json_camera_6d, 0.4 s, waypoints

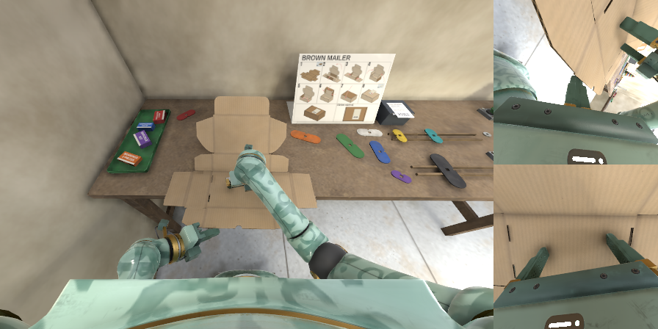R -5 69 627, -7 30 95, 98 -18 13, 110. L -103 219 534, 66 1 75, 52 -73 -44, 0. Base. Head 0 54. Camera 567, 0 -58 -81
{"right": {"position": [-0.005, 0.069, 0.627], "rotation": [-0.210, -0.938, 0.276, 0.975, -0.180, 0.130], "gripper": 0.110}, "left": {"position": [-0.103, 0.219, 0.534], "rotation": [-0.549, -0.681, 0.485, 0.518, -0.733, -0.442], "gripper": 0.000}, "base": [0.000, 0.000, 0.000], "head": [0.000, 0.951]}

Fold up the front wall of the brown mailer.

{"right": {"position": [-0.005, 0.074, 0.636], "rotation": [-0.209, -0.937, 0.279, 0.975, -0.176, 0.138], "gripper": 0.110}, "left": {"position": [-0.101, 0.162, 0.516], "rotation": [-0.550, -0.680, 0.485, 0.515, -0.733, -0.444], "gripper": 0.000}, "base": [0.000, 0.000, 0.000], "head": [0.002, 0.951]}
